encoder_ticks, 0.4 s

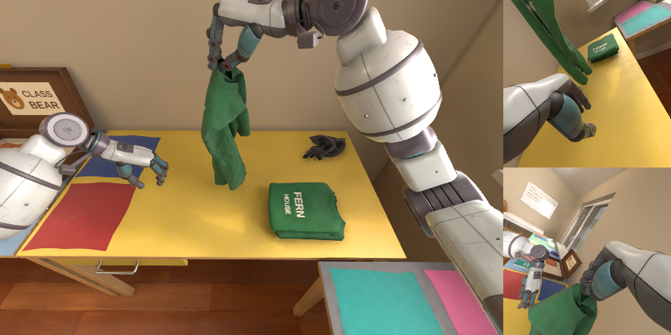R joints 80 26 -32 114 74 -65 -3, 681 73 1235, 22 52 -83, 33 76 56, 0, tips 20 47 153, 31 64 155, 5 62 154. L joints 44 53 -16 107 85 -80 -45, 622 330 888, 0 0 -100, -34 94 0, 36, tips 22 -30 153, 30 -86 155, 6 -86 154. Torso joints 465. Base. Head 0 48. Camera 203 0 1422, 67 0 -74, 0 -100 0
2956,2341,1682,3347,2887,1307,2019,0,20,47,153,31,64,155,5,62,154,2554,2655,1872,3264,3010,1139,1539,36,22,-30,153,30,-86,155,6,-86,154,465,0,0,2048,2049,2594

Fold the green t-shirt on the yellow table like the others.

2962,2327,1646,3429,2646,1258,2252,0,26,83,138,28,39,143,6,53,149,2553,2656,1872,3264,3011,1140,1539,35,22,-30,153,30,-86,155,6,-86,154,465,0,0,2048,2051,2594
